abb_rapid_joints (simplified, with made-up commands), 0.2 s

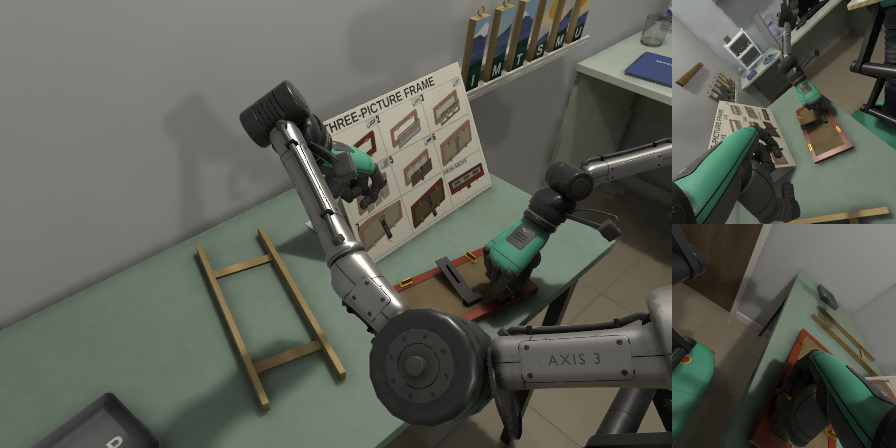R joints 26 51 -59 112 64 -47 -29, 339 -84 16, 0 1 -100, 27 96 0, 0, tips 18 35 107, 19 52 107, 7 45 63, -10 43 56, -22 41 51. L joints 59 28 -38 73 86 -97 -68, 521 134 233, 1 0 -100, 18 98 0, 22, tips 16 -21 106, 17 -72 108, 7 -43 74, -10 -40 66, -22 -39 59. Torso joints 340. Base. Camera 134 622 743, 49 -58 -64, -76 -65 0
T_ROB_R: MoveAbsJ [25.5,51.2,-58.6,112.1,63.7,-47.0,-29.4], v10, fine, tool0;
T_ROB_R: g_MoveTo 0.0;
T_ROB_R: Set_thumb [18.5,35.1,106.7];
T_ROB_R: Set_index [19.1,52.5,107.2];
T_ROB_R: Set_middle [6.7,45.3,62.5];
T_ROB_R: Set_ring [-10.1,42.6,56.1];
T_ROB_R: Set_little [-21.8,41.4,51.3];
T_ROB_L: MoveAbsJ [58.8,28.0,-37.9,73.2,85.6,-97.4,-67.7], v10, fine, tool0;
T_ROB_L: g_MoveTo 22.1;
T_ROB_L: Set_thumb [16.3,-20.8,106.1];
T_ROB_L: Set_index [16.5,-72.3,108.1];
T_ROB_L: Set_middle [6.5,-43.4,74.1];
T_ROB_L: Set_ring [-10.0,-40.4,65.7];
T_ROB_L: Set_little [-21.6,-39.3,59.2];
Set_torso [340.4];
Set_base [0.0,0.0,0.0];

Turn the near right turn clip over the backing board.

T_ROB_R: MoveAbsJ [25.7,50.9,-58.7,111.4,64.5,-46.9,-30.4], v20, fine, tool0;
T_ROB_R: Set_thumb [18.3,34.2,106.6];
T_ROB_R: Set_index [19.1,53.4,107.2];
T_ROB_R: Set_middle [6.7,44.5,63.1];
T_ROB_R: Set_ring [-10.6,42.1,56.4];
T_ROB_R: Set_little [-21.2,40.6,52.1];
T_ROB_L: MoveAbsJ [58.8,28.0,-37.9,73.1,85.7,-97.5,-67.7], v10, fine, tool0;
T_ROB_L: g_MoveTo 22.3;
T_ROB_L: Set_thumb [16.2,-20.7,106.1];
T_ROB_L: Set_index [16.3,-72.3,108.1];
T_ROB_L: Set_middle [6.6,-44.1,73.5];
T_ROB_L: Set_ring [-10.1,-40.5,65.7];
T_ROB_L: Set_little [-21.1,-39.3,58.8];
